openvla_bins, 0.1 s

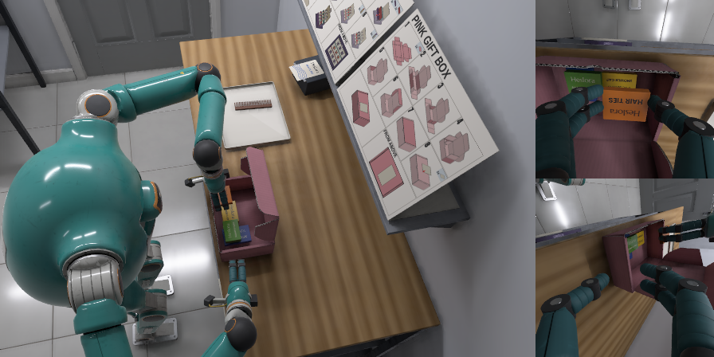R -83 258 1188, -10 -36 93, 2 -93 -36, 39, tips 0 -29 145, 12 27 147, -12 28 146. L -144 51 1342, 5 49 87, -21 -85 49, 54, tips 0 37 145, 12 -34 147, -12 -34 146. Base. Camera 2120, 7 -51 -86

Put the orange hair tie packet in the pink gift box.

128 128 128 128 128 128 79 128 128 128 128 128 128 128 128 128 128 129 128 128 128 128 81 128 128 128 128 128 128 128 128 128 128 128 128
